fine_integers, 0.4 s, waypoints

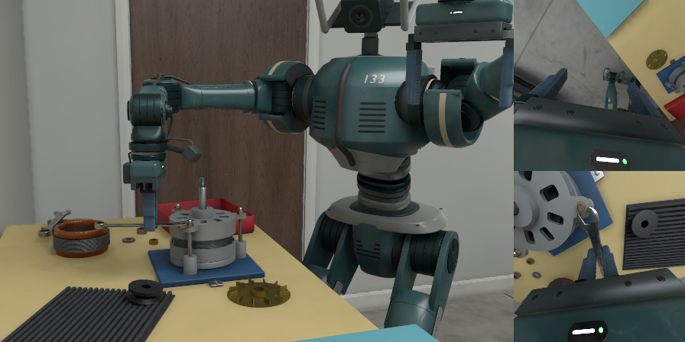R 540 -170 112, 1 1 -100, 77 64 1, 13. L 455 352 356, 0 0 -100, 0 -100 0, 110. Base. Camera 1206 612 381, -77 -61 -17, -62 78 1
54047,-17023,11164,13289,28423,158,1326,45505,35225,35608,31410,18,0,11000,0,0,0

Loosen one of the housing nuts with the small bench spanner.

53392,-16522,11164,13090,28521,164,0,45531,35196,35680,31410,18,4,11000,-38,26,-2
